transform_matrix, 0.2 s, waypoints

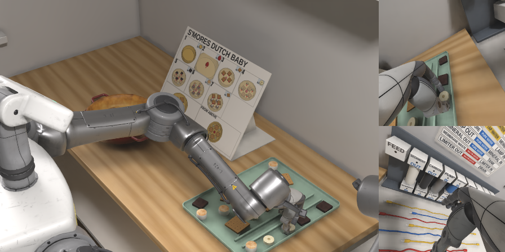R 714 -410 237, 0 0 -100, 97 -26 0, 104, tips 9 -10 133, 25 112 135, 7 113 135, -11 113 131. L 712 -40 20, 0 0 -100, -89 -46 0, 12, tips 15 -31 134, 16 -71 135, 7 -47 79, -11 -43 70. Base. Camera -81 -942 1163, 39 72 -57, 87 -48 -1
right matrix: 0.257 0.966 -0.004 0.714 0.966 -0.257 0.003 -0.410 0.002 -0.004 -1.000 0.237; gripper: 0.104; thumb: 0.009 -0.010 0.133; index: 0.025 0.112 0.135; middle: 0.007 0.113 0.135; ring: -0.011 0.113 0.131
left matrix: 0.455 -0.890 0.002 0.712 -0.890 -0.455 0.001 -0.040 0.000 -0.002 -1.000 0.020; gripper: 0.012; thumb: 0.015 -0.031 0.134; index: 0.016 -0.071 0.135; middle: 0.007 -0.047 0.079; ring: -0.011 -0.043 0.070
base: 0.000 0.000 0.000

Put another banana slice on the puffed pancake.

right matrix: 0.257 0.966 -0.003 0.714 0.966 -0.257 0.003 -0.410 0.002 -0.004 -1.000 0.237
left matrix: 0.469 -0.883 -0.001 0.712 -0.883 -0.469 0.002 -0.040 -0.002 0.000 -1.000 0.022; gripper: 0.000; thumb: 0.016 -0.038 0.133; index: 0.017 -0.066 0.134; middle: 0.007 -0.047 0.076; ring: -0.011 -0.043 0.069
